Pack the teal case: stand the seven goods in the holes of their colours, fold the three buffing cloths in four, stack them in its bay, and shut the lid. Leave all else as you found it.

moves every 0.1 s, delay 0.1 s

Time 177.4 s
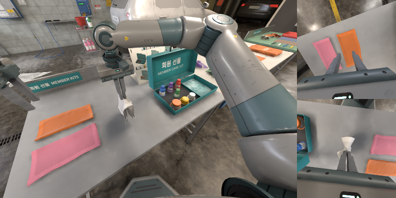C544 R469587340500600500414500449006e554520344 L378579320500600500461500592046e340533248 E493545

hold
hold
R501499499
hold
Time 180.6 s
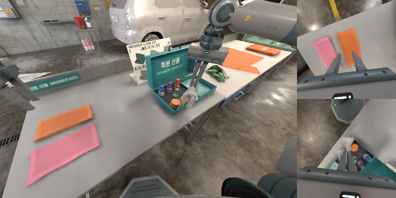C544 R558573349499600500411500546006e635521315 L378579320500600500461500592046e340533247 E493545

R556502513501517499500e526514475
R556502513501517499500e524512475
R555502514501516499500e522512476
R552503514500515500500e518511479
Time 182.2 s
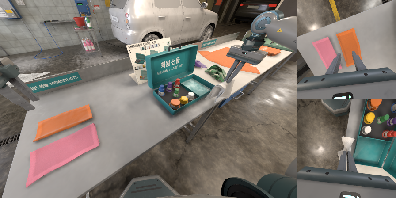C544 R614583370500600499444500583005e652535297 L378579321500600500461500592046e339533247 E493545

R504512504
hold
R500502500500501500500
hold
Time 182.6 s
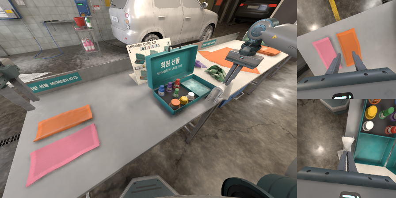C544 R616588373500600500445500583005e653536297 L378579320500600500461500592046e339533247 E493545

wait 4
R499498498
hold
hold
hold
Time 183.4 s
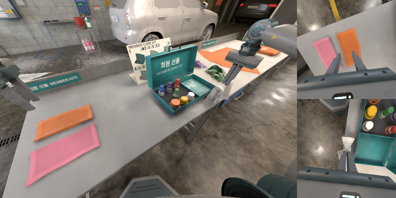C544 R616588372500600500445500584005e653536297 L378579320500600500461500592046e339533247 E493545

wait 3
R496504505
R492509511
R489514517
R487516520
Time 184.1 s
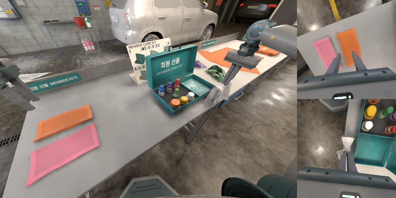C544 R615590375500600500445500584005e651536300 L378579321500600500461499592046e339533248 E493545

R486516521
R485516522500500499500
R485516522499500499500
R485516523499500499500
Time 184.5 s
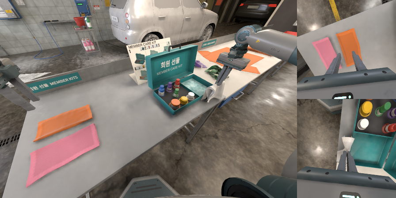C544 R611595381500600499445501584005e647536305 L378579320500600500461500592046e339533247 E493545

R485515523499500499500
R485515523499500499500
R485514523498500499500e475499527
R484513524
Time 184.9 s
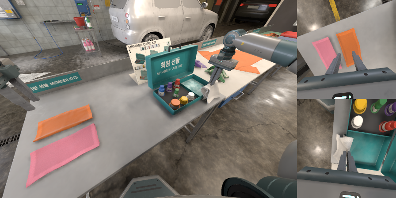C544 R606600389501600497445503584005e641537313 L378579320500600500461500592046e340533247 E493545

R484512524499500499500
R484512524499500498500
R484512524
R485511524499501499500
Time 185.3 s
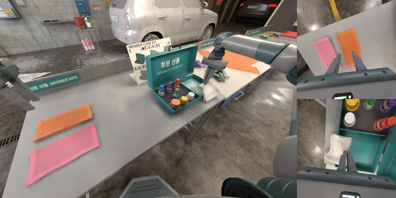C544 R600605397503600495445506583005e633537321 L378579320500600500461500592046e340533247 E493545

R485510523499500499500
R485510522
R485510522500500499500
R486510521
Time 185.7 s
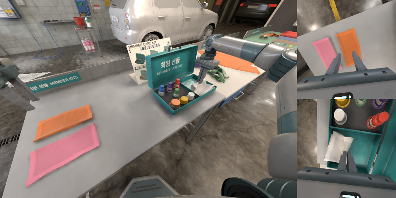C544 R595608405504600493445508583005e623539329 L378579320500600500461500592046e340533247 E493545

R487511520
R488510519500500499500
R489511517
R489511516
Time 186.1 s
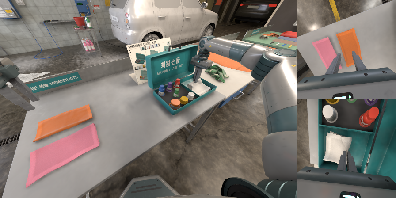C544 R590612412504600493445508583005e614541335 L378579320500600500461500592046e340533247 E493545

R490511516
R490512515
R491511514
R492509511
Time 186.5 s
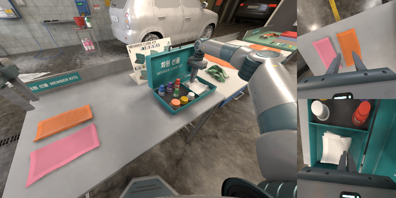C544 R586617418505600493445509583005e604545341 L378579320500600500461500592046e340533247 E493545

R495506507
hold
hold
hold
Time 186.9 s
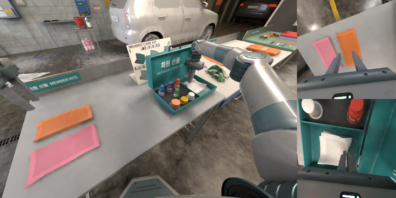C544 R585619421505600493445509583006e601546342 L378579320500600500461500592046e340533247 E493545

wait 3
R501499499
hold
hold
R501499499
hold
hold
R501499499500501501540
hold
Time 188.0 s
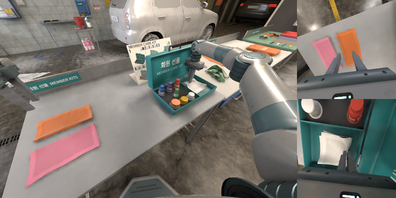C544 R585619421505600493445509583023e600546342 L378579320500600500461500592046e340533247 E493545

hold
R500500499500500500500
hold
hold
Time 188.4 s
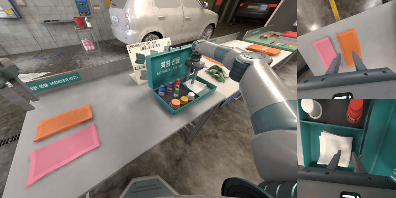C544 R585619421504600493446509584046e600546342 L378579320500600500461500592046e340533247 E493545

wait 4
R500499498
hold
hold
R501499498
hold
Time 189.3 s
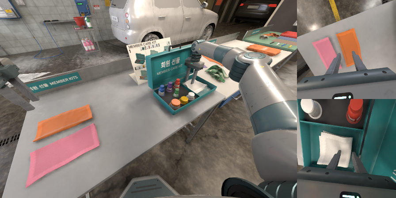C544 R585619421505600493446509584046e600546342 L378579320500600500461500592046e340533247 E493545

hold
R501491498
R501481497501500501500
R502467495503499502500
R504457490503499502500
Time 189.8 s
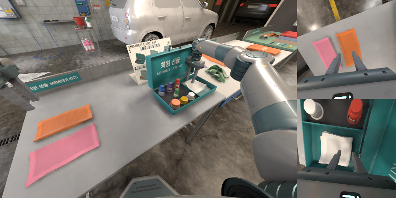C545 R585614420504600494446507584046e603544341 L378579320500600500461500592046e340533247 E493545

R507451481504497502500
R509449473503496502500
R510452469503494503500e537474476
R509458470502495503500
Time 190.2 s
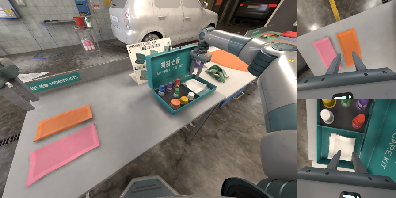C544 R587600415502600498443503582046e611537336 L378579320500600500461500592046e340533247 E493545

R508467475502495502500
R505477482
R503486489
hold
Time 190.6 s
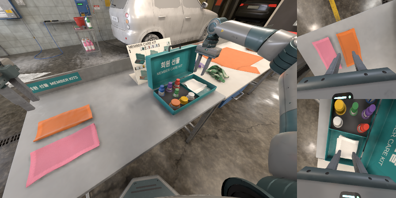C544 R589590407500600501439500579046e621531329 L378579320500600500461500592046e340533247 E493545

hold
hold
hold
R494498493500498500500
R487498486500497500500
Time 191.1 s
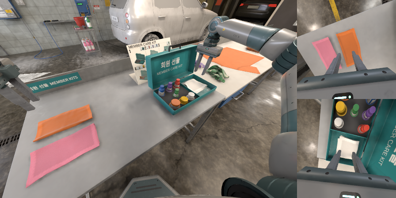C544 R589589406500600500438500579046e622530328 L378579320500600500461500592046e340533247 E493545

R476497477500494500500
R467496469500493500500
R459495462500491500500
R454495458500490501500
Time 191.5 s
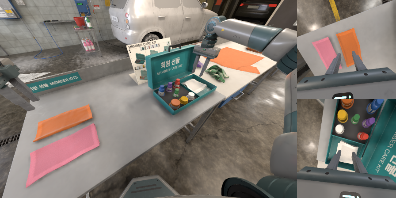C544 R579588398501600501433500574046e625529326 L378579320500600500461500592046e340533247 E493545

R452495456499489501500e500494498
R450496456499489501500e496493501
R449497457499488500500e492493504
R447498459499487500500e487493508
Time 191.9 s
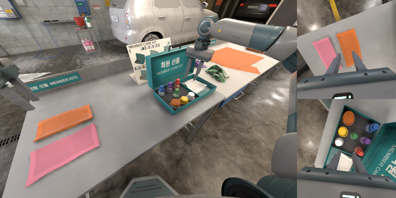C544 R566587385500600501425500566046e626528325 L378579320500600500461500592046e340533247 E493545

R445499462499486501500e482495512
R444500464499485501500e478494514
R443500465499485501500
R443501465500485500500
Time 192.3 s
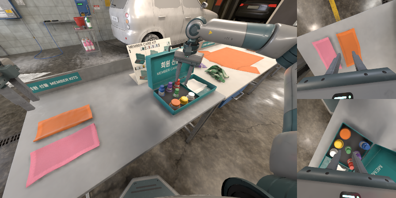C544 R548587373500600500415500553046e621525328 L378579320500600500461500592046e340533247 E493545

R443501466500485500500
R444501466500485501500
R444502467499485501500e461493518
R444503467499485501500
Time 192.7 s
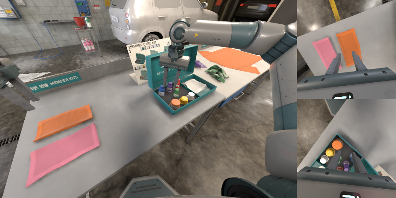C544 R529587362500600501407500538046e611523333 L378579320500600500461500592046e340533247 E493545

R443506469499486500500
R443509471500487500500
R442513473500489501500
R442516474500489501500e447504517
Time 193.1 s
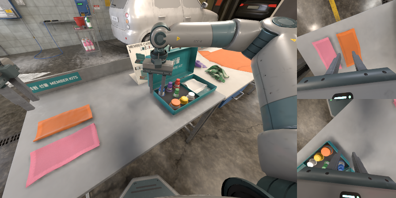C544 R510590352501600500403501523046e596521339 L378579320500600500461500592046e340533247 E493545

R443517474500489501500e445505515
R443517475500489501500e442507513
R442518475500490501500e441507510
R442517476500490501500e440510508
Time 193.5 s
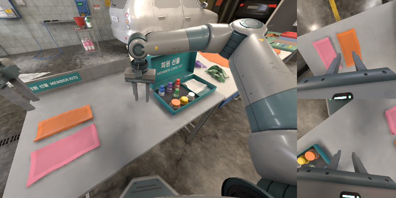C544 R491596343501600500401501510046e578522344 L378579320500600500461500592046e340533247 E493545

R442518475500490501500e438510505
R443518475500489501500
R443518475500489501500
R443517476500489501500
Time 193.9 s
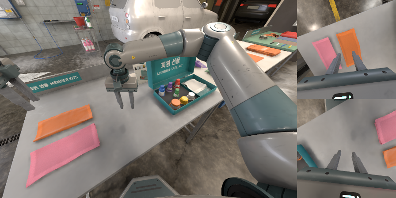C544 R471602335500600500400500499046e558525346 L378579320500600500461500592046e340533247 E493545

R447516477500490501500
R452514479500492501500
R463511484501494501500
R474508488501495501500
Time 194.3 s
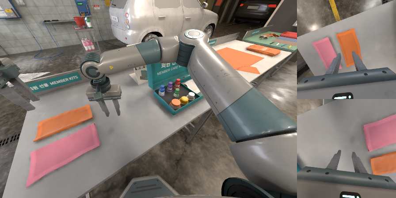C544 R454607328500600500401500488046e539530344 L379579320500600500461500592046e340533247 E493545

R486504493
R494501496
R499499499500500500500
hold
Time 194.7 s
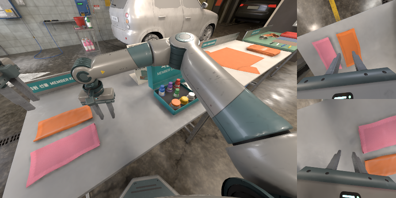C544 R449609326500600500401500484046e532531343 L379579320500600500461500592046e340533248 E493545

R501499499
hold
B500500504
B500500515
B500500530
